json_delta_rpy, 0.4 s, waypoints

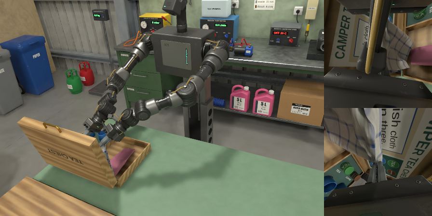R 814 -171 262, 73 -33 -60, 68 20 71, 3. L 798 -44 260, 71 -45 -54, -60 2 -80, 4. Base. Camera 1428 887 1102, -66 -53 -52, -58 81 -9

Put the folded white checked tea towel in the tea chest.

{"right": {"position": {"x": -117.3, "y": -16.6, "z": -101.4}, "rotation": {"roll": 3.4, "pitch": 8.7, "yaw": -0.6}, "grip": 0.00}, "left": {"position": {"x": -117.9, "y": -16.5, "z": -101.7}, "rotation": {"roll": -0.8, "pitch": 9.9, "yaw": -2.1}, "grip": 0.00}, "base": {"forward": 0.1, "left": 0.0, "turn_left": 0.0}}
